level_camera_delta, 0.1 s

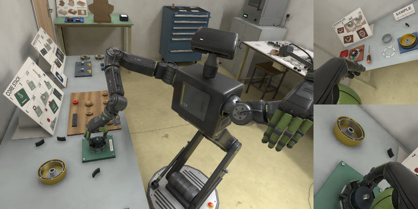R -230 724 736, 0 100 1, -96 0 -27, 40, tips 15 19 124, 24 73 126, 6 74 125, -10 43 56, -22 41 51. L 337 336 409, 0 100 0, 76 0 65, 96, tips 15 12 123, 21 -106 124, 4 -106 125, -13 -107 122, -28 -104 102. Base. Camera 774, 4 56 83, 100 -7 0

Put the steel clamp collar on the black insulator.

R500500500500500500514t501493500i500508500m500508500r500499504l500500503 L500500500 B500500500
